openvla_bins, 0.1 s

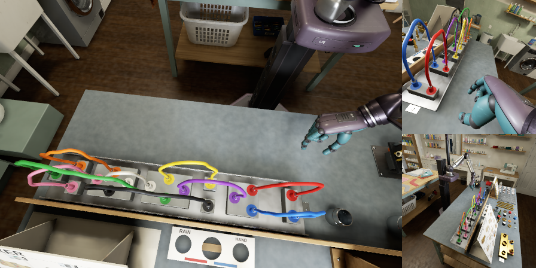R 342 43 545, -9 68 73, -97 -23 9, 31, tips 15 15 125, 15 79 126, 6 43 74, -10 40 65, -21 39 59. Base. Camera 1506, 1 -42 -91

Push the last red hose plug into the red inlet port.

130 115 126 140 121 111 110 128 128 128 128 128 128 128 128 128 128 128 128 128 128 128 128 128 128
